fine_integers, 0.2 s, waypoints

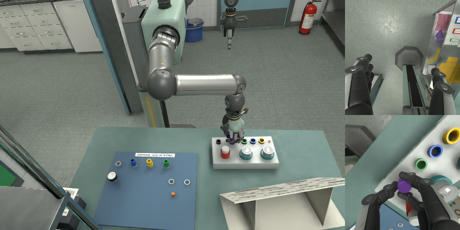R 385 -469 86, 1 1 -100, 80 -60 0, 23, tips 0 -16 144, 23 2 146, 0 24 147, -23 -6 142. L 380 155 236, 0 0 -100, 0 -100 0, 126, tips 0 76 145, 23 -74 147, 0 -74 147, -23 -74 147. Base. Camera 312 -1157 945, -19 68 -71, 98 14 -12
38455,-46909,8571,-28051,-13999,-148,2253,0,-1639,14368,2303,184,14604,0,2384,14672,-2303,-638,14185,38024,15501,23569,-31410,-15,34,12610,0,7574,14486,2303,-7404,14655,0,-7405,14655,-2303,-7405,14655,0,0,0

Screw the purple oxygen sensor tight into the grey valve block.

38401,-46917,8546,-28040,-13986,-129,769,0,40,13567,2303,184,14619,0,273,13971,-2303,-655,14184,38050,15495,23567,-31418,-18,21,12610,0,7574,14486,2303,-7404,14655,0,-7404,14655,-2303,-7405,14655,-22,0,-4
